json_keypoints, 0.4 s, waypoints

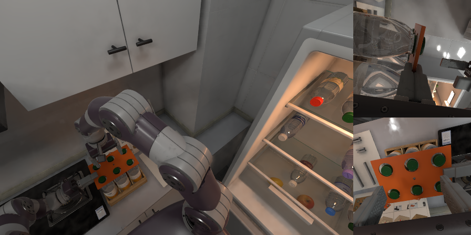R 471 -16 1136, 1 -1 -100, -2 100 -1, 94. L 497 77 1022, 4 -100 1, 0 1 100, 4. Base. Head -36 46. Camera 9 -46 1760, 56 -41 -72, -59 -81 0
{"right": {"points": [470.6, -14.9, 1256.3, 472.8, -72.9, 1136.8, 470.1, 40.9, 1135.8]}, "left": {"points": [492.1, 196.6, 1021.0, 496.6, 76.7, 1034.1, 496.7, 76.6, 1009.6]}, "base": [0.0, 0.0, 0.000], "head": [-0.629, 0.803]}

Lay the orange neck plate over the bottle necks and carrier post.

{"right": {"points": [470.6, -14.8, 1256.2, 472.7, -72.9, 1136.8, 470.0, 41.1, 1135.7]}, "left": {"points": [492.2, 196.3, 1017.4, 496.8, 76.5, 1028.6, 497.0, 76.3, 1008.6]}, "base": [0.0, 0.2, 0.000], "head": [-0.627, 0.803]}
